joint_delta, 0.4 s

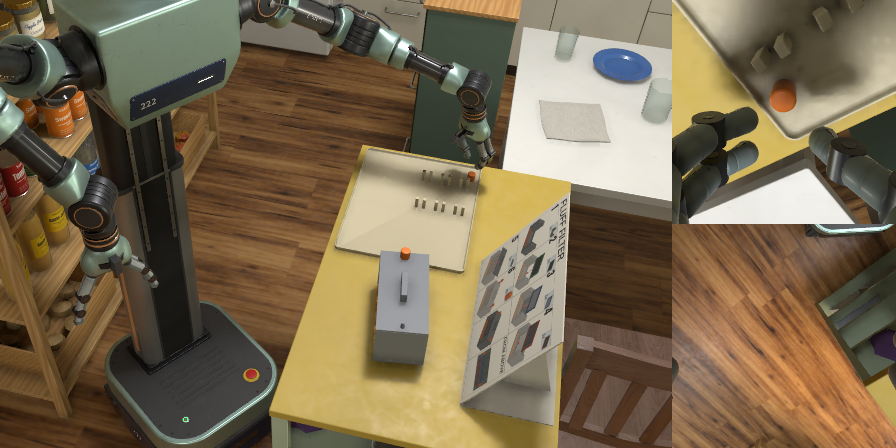R joints -31 139 131 -75 36 138, 370 -324 1142, 0 0 -100, 0 100 0, 126, tips 0 -75 146, 12 74 147, -12 74 147. L joints 3 57 58 51 -69 -27, 379 708 937, 5 17 -98, -100 4 -4, 30, tips 0 24 146, 12 -24 147, -12 -23 146. Torso joints 886. Base. Camera 1339 -702 2288, -52 50 -70, 67 75 4

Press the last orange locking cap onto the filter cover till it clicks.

L544449424452538456499t500499500i500501500m500501500 B500500500
